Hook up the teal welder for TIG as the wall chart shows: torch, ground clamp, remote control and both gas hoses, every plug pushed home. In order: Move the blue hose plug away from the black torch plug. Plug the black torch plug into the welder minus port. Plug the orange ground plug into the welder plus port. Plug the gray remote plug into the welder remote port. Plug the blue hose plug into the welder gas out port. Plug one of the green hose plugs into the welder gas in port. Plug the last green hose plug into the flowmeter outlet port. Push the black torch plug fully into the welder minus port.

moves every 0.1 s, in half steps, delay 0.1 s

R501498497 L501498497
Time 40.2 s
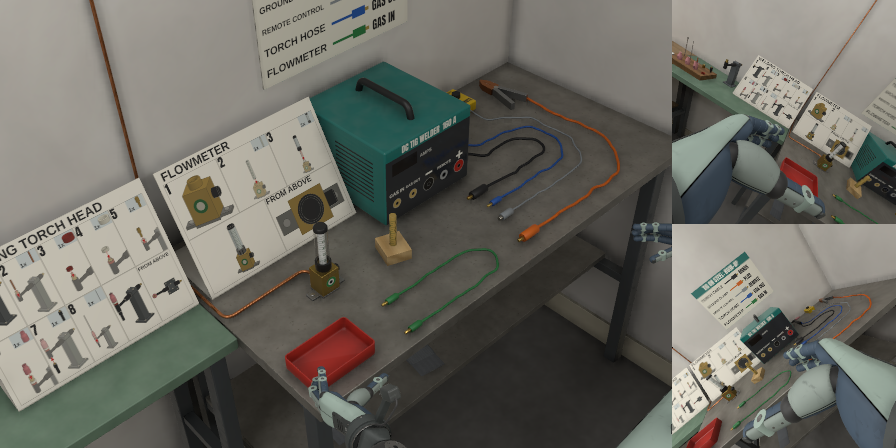C540 R632771549400509498499512599081t513490603i518589604m503590605r489590602e713740469 L494757464527523593596488475080t513510603i518411604m503411605r489410602e502745344

B503499501
B511497503
B522495505
B532492507
B541490509
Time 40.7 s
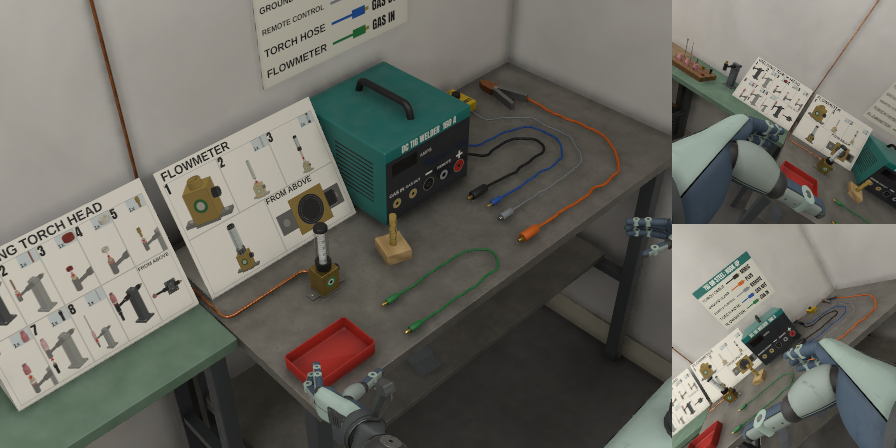C540 R626771556400509497498511599081t513490603i518589604m503590605r489590602e708740478 L490756469526523594596488477080t513510603i518411604m503411605r489410602e498745351

B549488511
B554487513
B557486514
B558486514
B557487513
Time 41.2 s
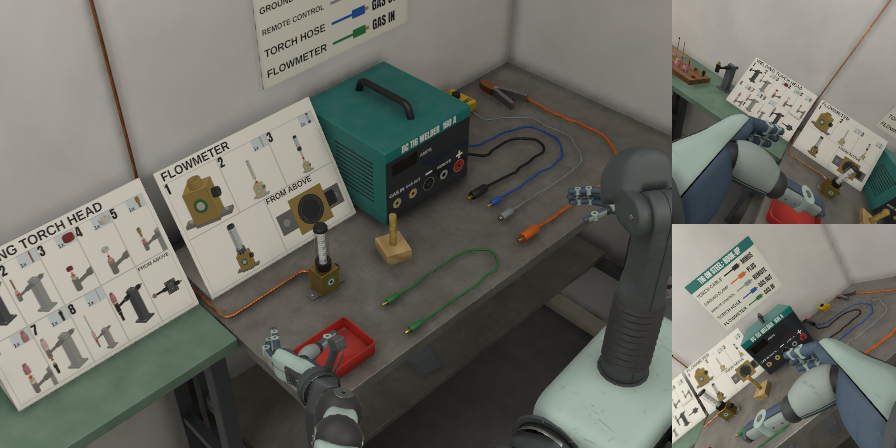C540 R603771584401509492493512599081t513490603i518589604m503590605r489590602e689740510 L471756491521524595597488481080t513510603i518411604m503411605r489410602e486745372

B554487512
R501498496 B549488511
L503498495 B542490510
B534492508
B523494506
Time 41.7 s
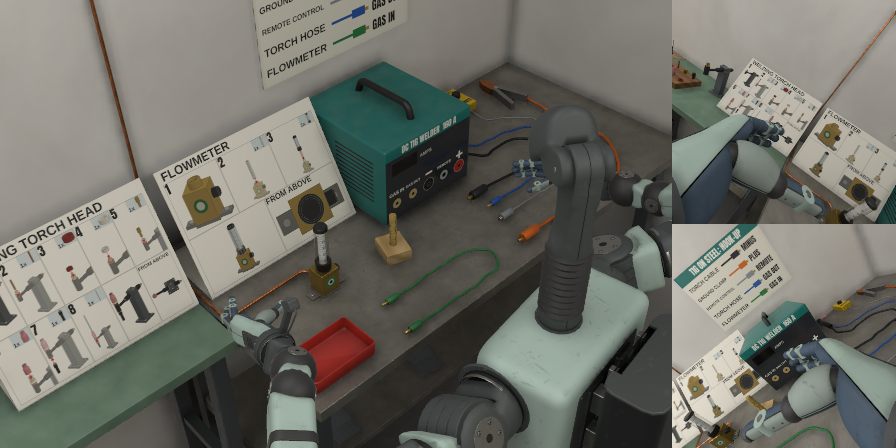C540 R582772607401509487489512599081t513490603i518589604m503590605r489590602e671740535 L454757509517524596598487485080t513510603i518411604m503411605r489410602e474745389

B513497503
hold
hold
hold
hold
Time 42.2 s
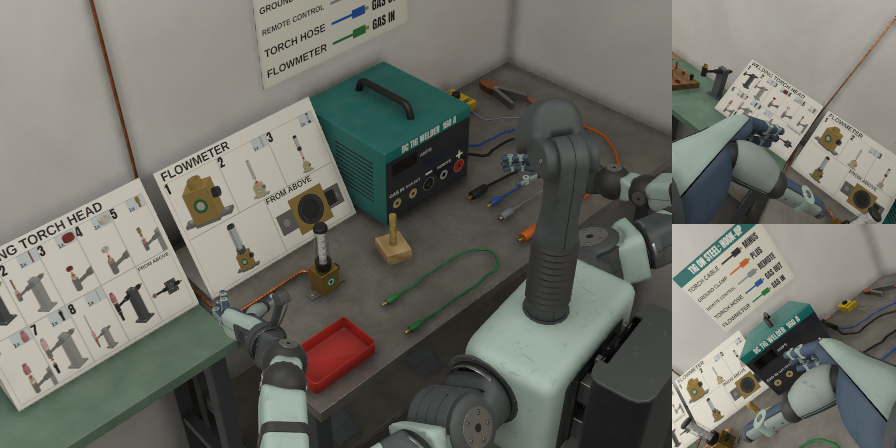C540 R580771609401509487488511599081t513490603i518589604m503590605r489590602e669740538 L453756509517523596598488486080t513510603i518411604m503411605r489410602e473745391

hold
hold
hold
hold
hold
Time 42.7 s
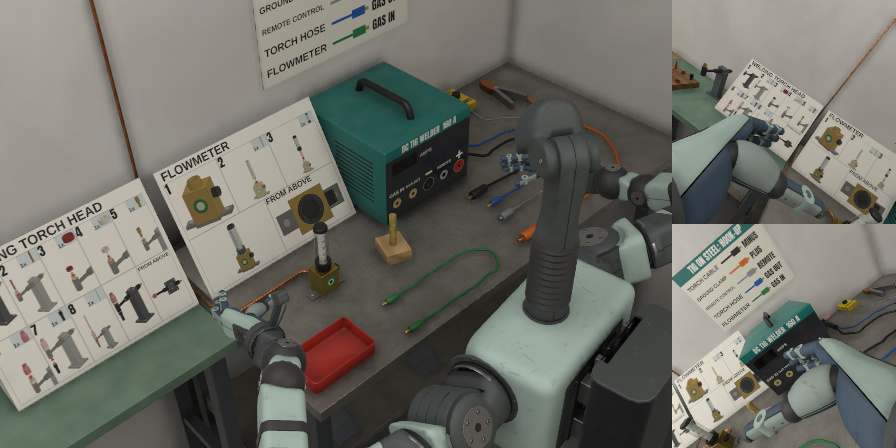C540 R579772609401509487488512599081t513490603i518589604m503590605r489590602e669740539 L452757510517523596598488486080t513510603i518411604m503411605r489410602e473745391

Ri499500500m500496500r500499500
Ri498500500m500476497r500485501
Ri496500500m501455480r501459492
Ri496500500m502456466r502448467
Rm501474463r502464457
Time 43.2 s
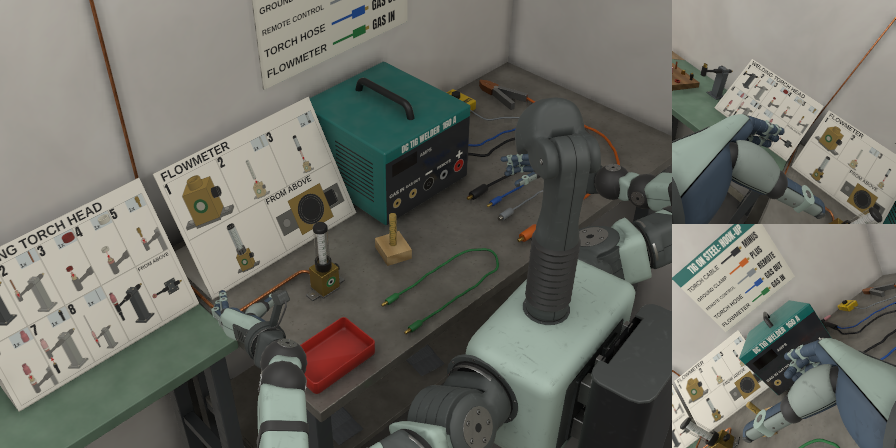C540 R580772609401509487488512599065t513490603i514589604m504546586r490548592e669740539 L452757510517523596598488486080t513510603i518411604m503411605r489410602e473745391

Rr502485467
hold
Rm500499497r500499494
Rr500501496
R499498498
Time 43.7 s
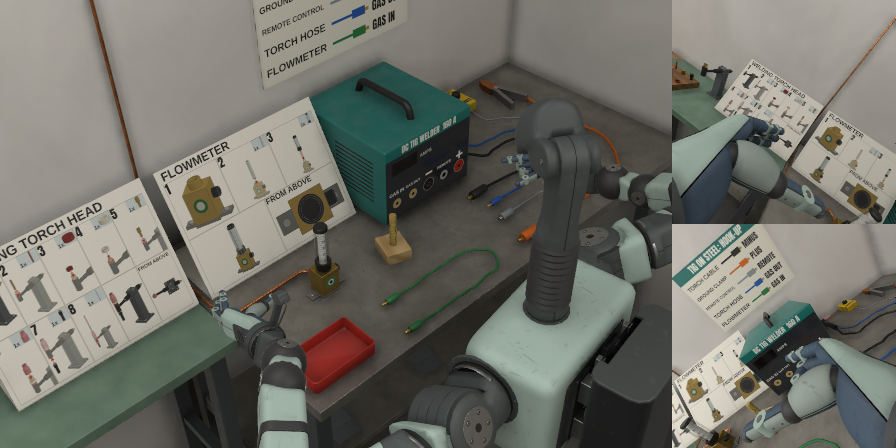C540 R580771609401509487488512599060t513489603i513588604m505536563r492533557e669740539 L452757510517523596598488486080t513510603i518411604m503411605r489410602e473745391

R496498501499498504500
R492498502501496508500
R489498504500492513500
R481498506499490517500e496532527
R475498506500488519500e494544533
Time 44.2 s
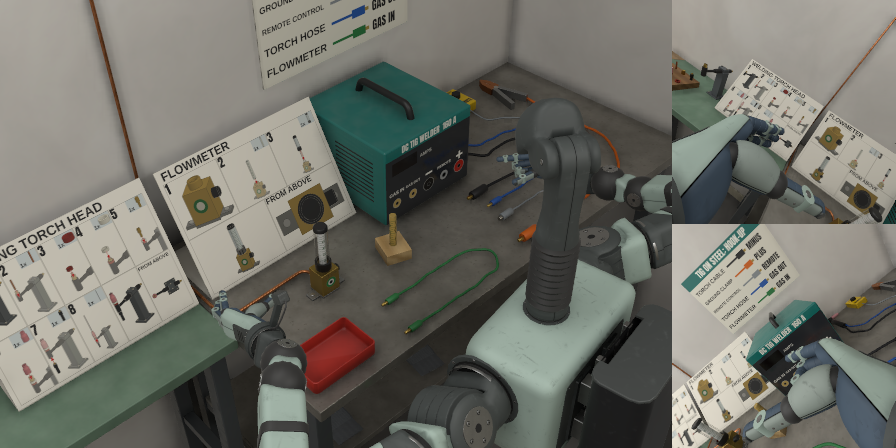C540 R577771610402500482482511598060t513489603i513588604m505536563r492534556e668745543 L452757510517523596598488486080t513510603i518411604m503411605r489410602e473745391

R470496505503484522500e489548539
R464494505503480524500e481542552
R455494504503478524500e474542558
R450490501507474521500e469538560
R444486497510472520500e457534564
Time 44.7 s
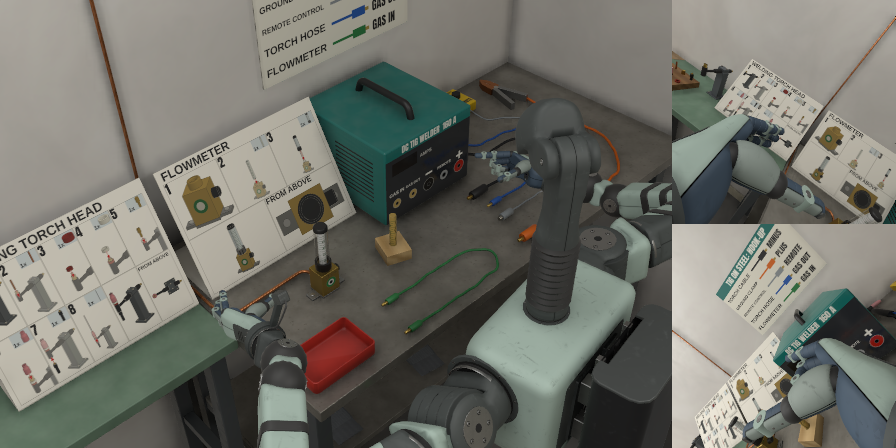C540 R566769611410480462461501592060t513489603i513588604m505536563r492534556e662757558 L452756510517524596598488486080t513510603i518411604m503411605r489410602e473745391

R441482492514470519500e450524568
R438480488519466513500e438514570
R436484484521466508500e434500569
R436490484523468501500e429482567
R439504488522472491500e430474558
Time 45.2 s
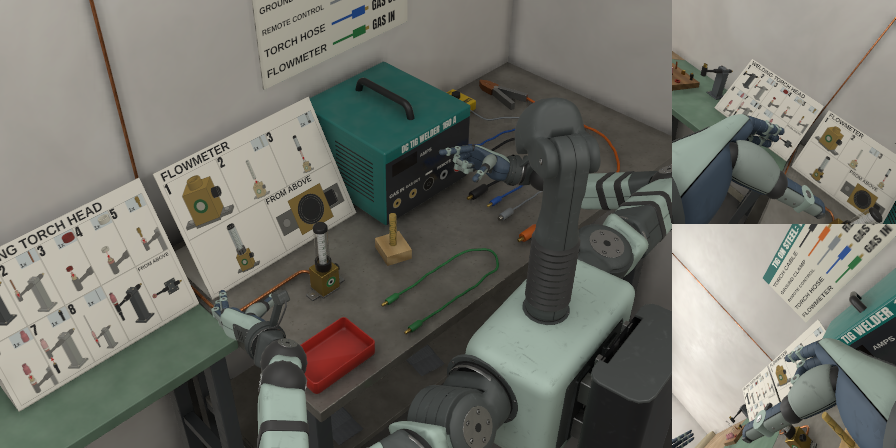C540 R549765608429482432435481574060t513489603i513588604m505536563r492534556e645759577 L452757510517524596598488486080t513510603i518411604m503411605r489410602e473745391

R448518495519478481500e435466548
R461530504517486476500e437454541
R473536513518494471500e443446531
R484542524516500465500e452446520
R497542530516504465500e457448511
